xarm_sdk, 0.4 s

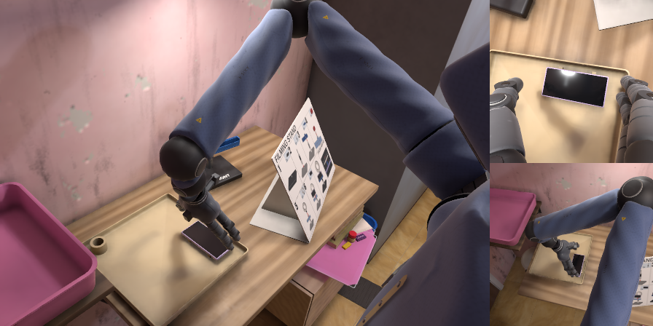R 642 -102 90, 16 -40 -90, -99 -10 -13, 152, tips 0 -90 176, 15 89 178, -15 89 179. Base. Camera 120 462 851, 48 -66 -58, -77 -63 8
arm.set_servo_cartesian([642.2, -101.7, 90.1, -171.8, -24.3, -87.7])
arm.set_gripper_position(850)
arm.move_thumb(0.0, -90.1, 176.5)
arm.move_index(15.2, 89.3, 178.2)
arm.move_middle(-15.2, 89.3, 178.6)
base.move(0.0, 0.0, 0.0)

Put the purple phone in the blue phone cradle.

arm.set_servo_cartesian([644.0, -100.8, 67.9, -178.5, -33.3, -86.7])
arm.move_index(15.2, 89.2, 178.3)
arm.move_middle(-15.2, 89.3, 178.7)
